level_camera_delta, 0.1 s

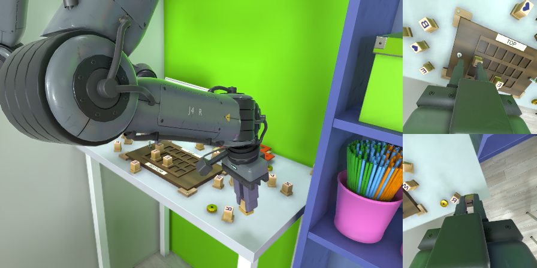R 118 411 577, 18 98 12, 55 0 -83, 19. L -140 427 934, 10 98 15, 84 0 -55, 30. Base. Camera 495, 2 40 92, 100 -4 0

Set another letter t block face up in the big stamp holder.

R475497536500468500481 L468499514496468502510 B500500500
